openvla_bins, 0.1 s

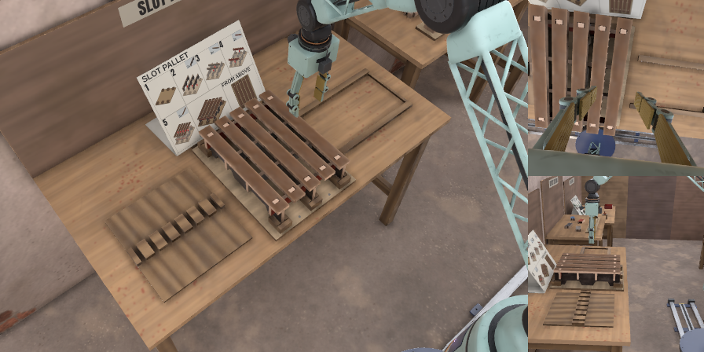R 133 -231 1531, -1 56 83, 77 -52 36, 90. Base. Camera 2171, 1 -56 -83

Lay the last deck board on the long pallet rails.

133 131 122 128 128 128 130 128 128 128
